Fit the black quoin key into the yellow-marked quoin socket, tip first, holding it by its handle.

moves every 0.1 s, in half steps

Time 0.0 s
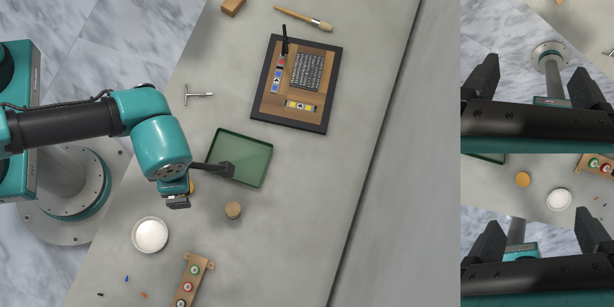C571 R464715309501600500511500401094 L467716468500600500511500401094

hold
R506502513499496498500
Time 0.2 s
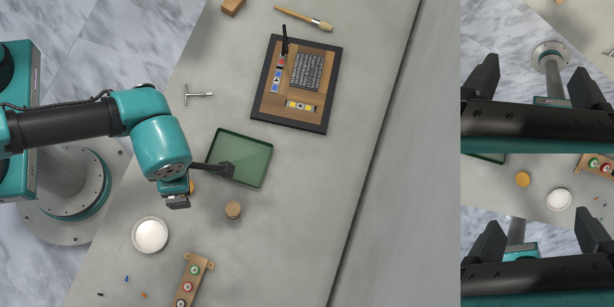C571 R464715309501600500511500401094 L467716468500600500511500401094

R514506531497488495493
R523510554494478494500
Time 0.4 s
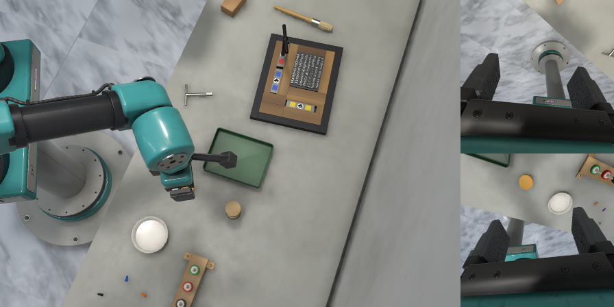C571 R466716313503600499517498402087 L467716468500600500511500401094

R533514574492472491496
R538516582491468489500
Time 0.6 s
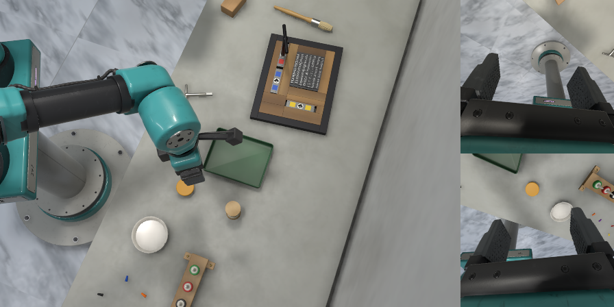C571 R470717322507600496528494404083 L467716468500600500511500401094

R539516584491466489495
R538516585491466489500
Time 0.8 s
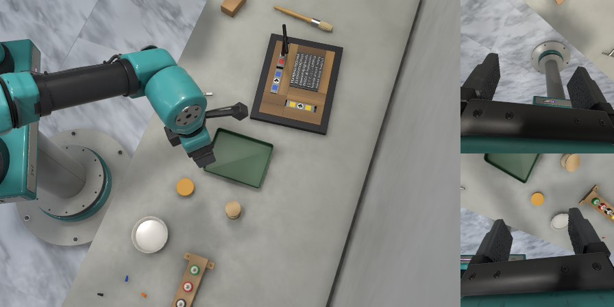C571 R474719331512599494540489409078 L467716468500600500511500401094

R538516585491468489496
R539518584491468489500
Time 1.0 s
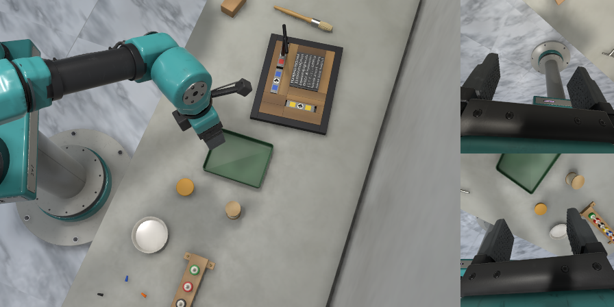C571 R479721341516598492551484415074 L467716468500600500511500401094

R541518583491466489495
R539518584491466489500
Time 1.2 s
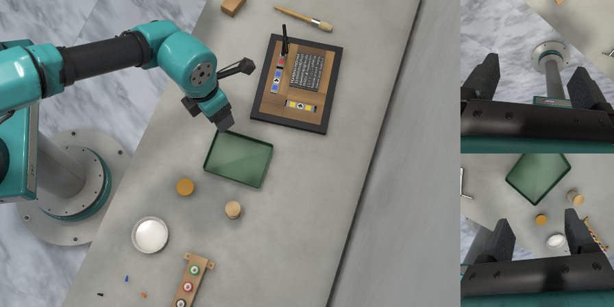C571 R483723350521597490561479423069 L467716468500600500511500401094

R540520586493466488496
R541520583493468488500
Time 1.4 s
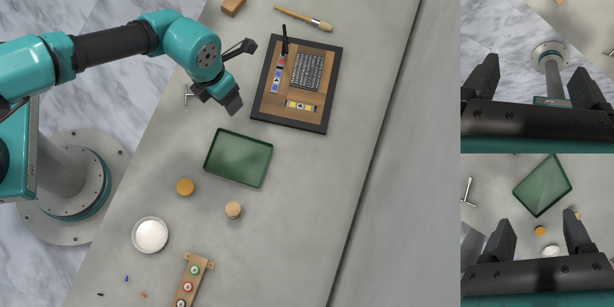C571 R487725359527596491569474432065 L467716468500600500511500401094

R541520583491468489495
R541522583491468489500
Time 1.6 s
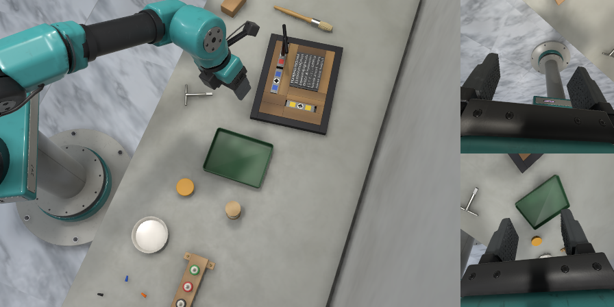C571 R492727369532594491576469442060 L467716468500600500511500401094

R543524582491468489496
R544526583491466489500
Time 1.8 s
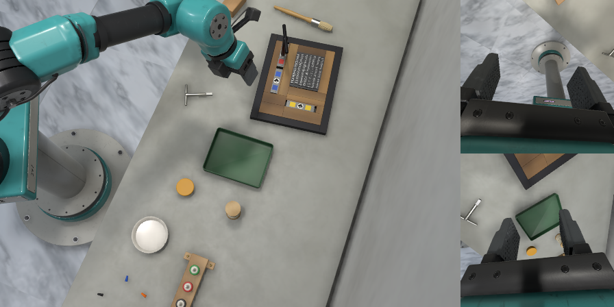C571 R497730378536593491581464453056 L467716468500600500511500401094

R544526583491466489495
R544528581493466488500
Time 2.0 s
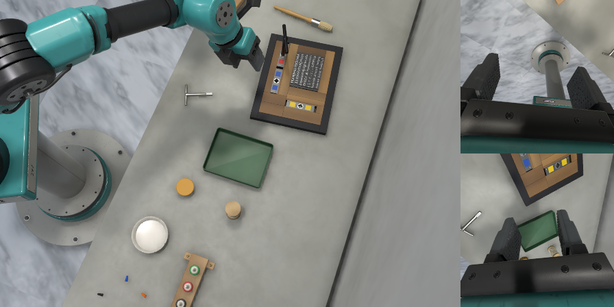C571 R502733387541591493585459465051 L467716468500600500511500401094

R547530577493468488496
R548534576491468489500
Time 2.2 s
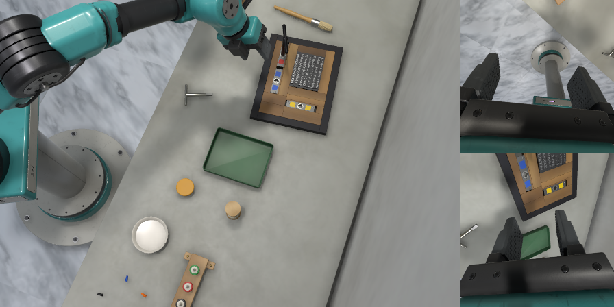C571 R507736396546589496586455477047 L467716468500600500511500401094

R549538573491466489497
R546542561494468490500
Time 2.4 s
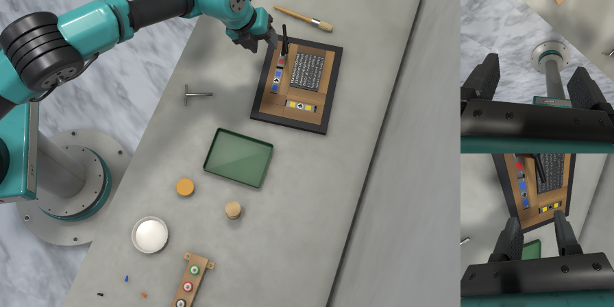C571 R512740404549587499587451491044 L467716468500600500511500401094

R541542545495474491500
R534536529496480493500
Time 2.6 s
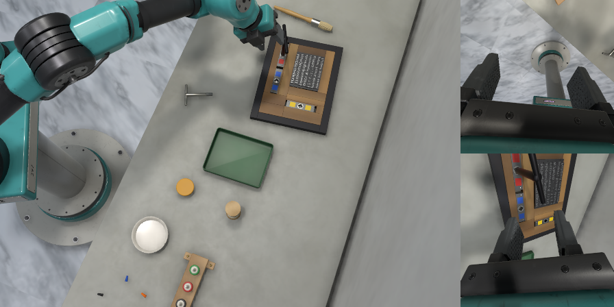C571 R516745408552586501586448500044 L467716468500600500511500401094

R523528514497486495500
R514516503498492497500
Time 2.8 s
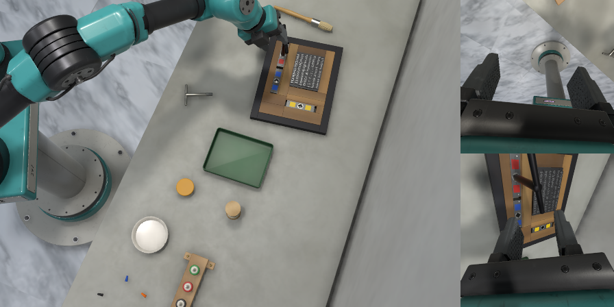C571 R518748409553585503585447504044 L467716468500600500511500401094

hold
hold
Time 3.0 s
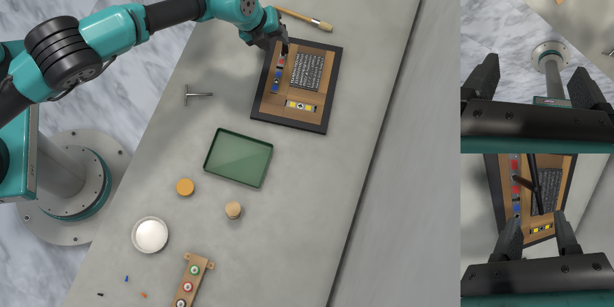C571 R519748409553585503585447505044 L467716468500600500511500401094

R503502501500500500495
R510510501
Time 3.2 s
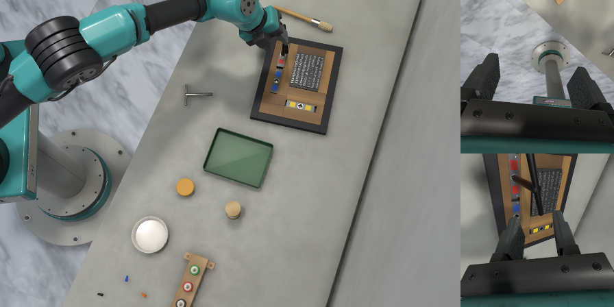C571 R519748409553585503585447505039 L467716468500600500511500401094

R516520500500500500493
R523530500
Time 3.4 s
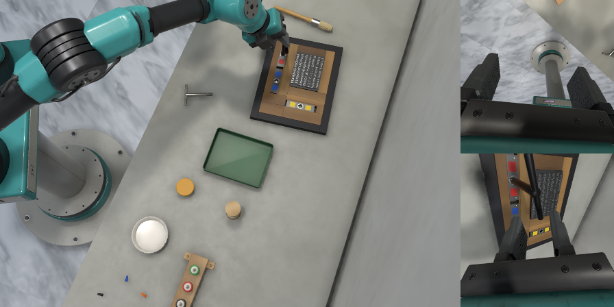C571 R521751409553585503585447505034 L467716468500600500511500401094

R526536501502500499496
R524536502
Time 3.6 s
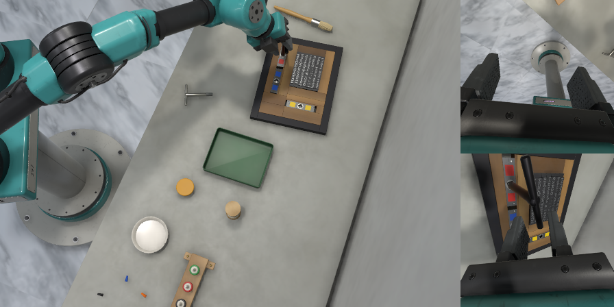C571 R524755409553585503584447504030 L467716468500600500511500401094

R522530501
R515522502
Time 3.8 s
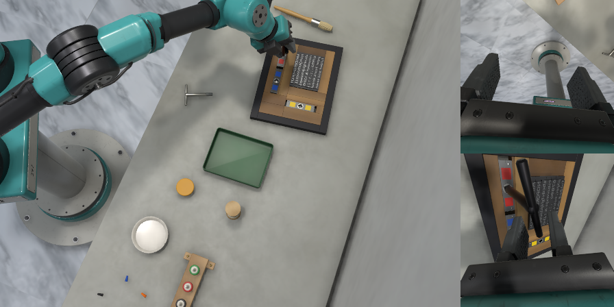C571 R526758410553585503584447504030 L467716468500600500511500401094

R510516501
R504506500
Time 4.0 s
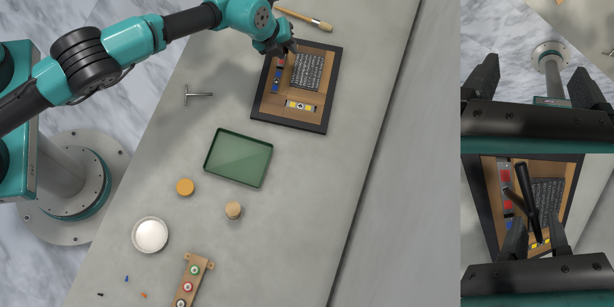C571 R527759410553585503584447504030 L467716468500600500511500401094

hold
R500500500500500500470
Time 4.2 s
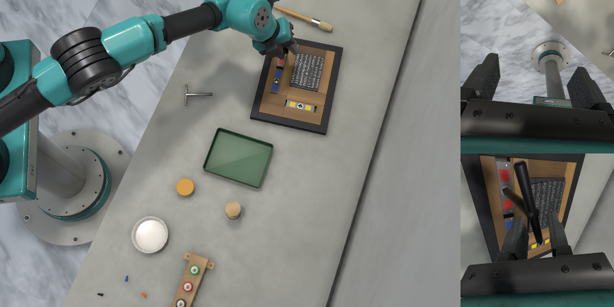C571 R527759410553584503584447504029 L467716468500600500511500401094

hold
hold
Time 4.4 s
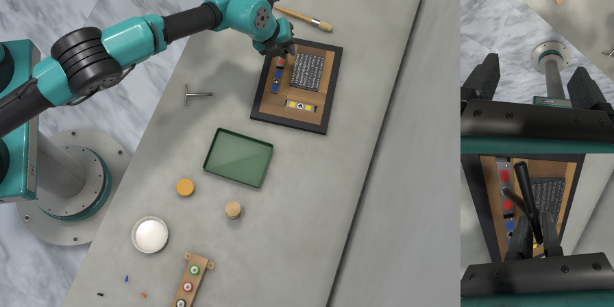C571 R527760410553585504584447504012 L467716468500600500511500401094

hold
hold
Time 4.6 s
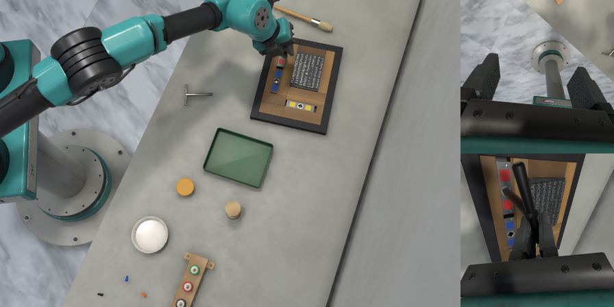C571 R527759410553585503584447504009 L467716468500600500511500401094

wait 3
R500494500
R500488500
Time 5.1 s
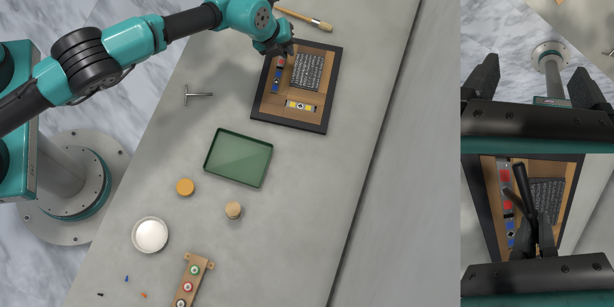C571 R527759410553585503584447504009 L467716468500600500511500401094

R500478500
R502474499
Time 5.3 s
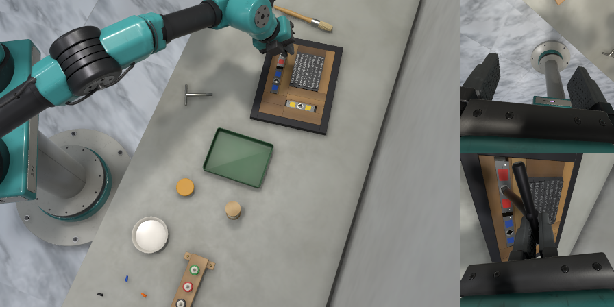C571 R527757410553585503584447504009 L467716468500600500511500401094

R503468489500496500500
R508466474502492499500
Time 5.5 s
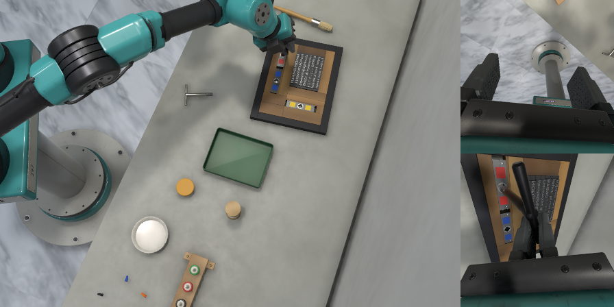C571 R527754409553585504584447506009 L467716468500600500511500401094

R518466449502488499500
R524478427500484500500
